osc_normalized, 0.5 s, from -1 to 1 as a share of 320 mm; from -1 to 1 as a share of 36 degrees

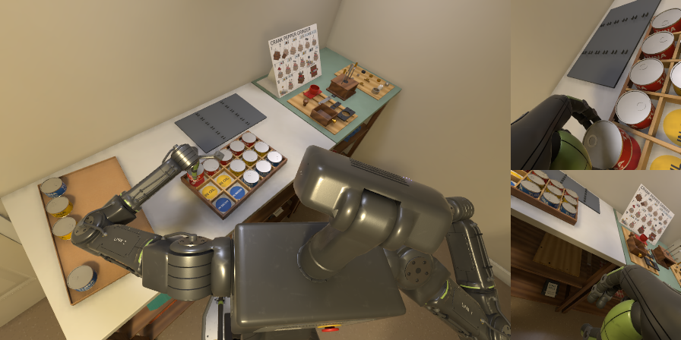R 276 -399 145, 7 5 -100, 92 38 8, 28, tips 15 25 124, 24 68 125, 6 69 125, -10 40 66, -22 39 59. L 473 272 90, 0 0 -100, -99 -13 0, 59, tips 15 -8 124, 24 -83 125, 6 -81 125, -10 -43 56, -22 -42 51. Base. Camera -90 165 851, 59 -14 -80, -7 -99 12

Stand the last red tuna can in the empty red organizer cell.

[0.000, 0.000, 0.000, 0.000, 0.000, 0.000, 0.41, 0.000, 0.000, 0.000, 0.000, 0.000, 0.000, 0.000, 0.000, 0.000, 0.000, 0.000, 0.000, 0.000, 0.000, 0.000, -0.001, -0.002, -0.119, 0.000, 0.000, 0.000, 0.07, 0.000, 0.000, 0.000, 0.000, 0.000, 0.000, 0.000, 0.000, 0.000, 0.000, 0.000, 0.000, 0.000, 0.000, 0.000, 0.000, 0.000, 0.000]
